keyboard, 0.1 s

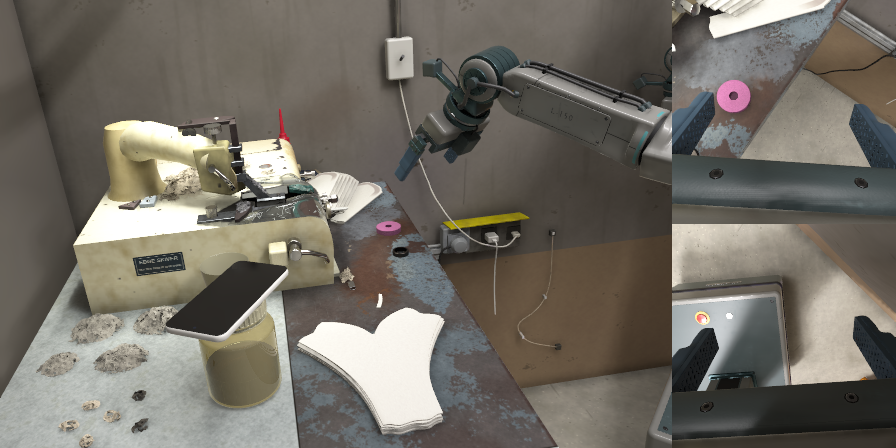R 774 471 1419, 0 100 0, 60 0 80, 110. L 133 335 1003, -38 78 49, 79 0 61, 110. Camera 1212, -3 40 92, 100 8 0

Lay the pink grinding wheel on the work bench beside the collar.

esc
